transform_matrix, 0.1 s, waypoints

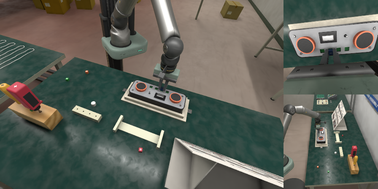R 608 -34 73, 0 0 -100, -80 -61 0, 14. Base. Camera 933 -393 550, -53 38 -76, 52 85 6
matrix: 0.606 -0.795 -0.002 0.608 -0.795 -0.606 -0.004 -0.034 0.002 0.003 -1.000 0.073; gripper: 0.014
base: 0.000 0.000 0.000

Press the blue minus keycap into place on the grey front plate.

matrix: 0.603 -0.798 0.004 0.608 -0.798 -0.603 0.001 -0.034 0.002 -0.004 -1.000 0.068; gripper: 0.000
base: 0.000 0.000 0.001
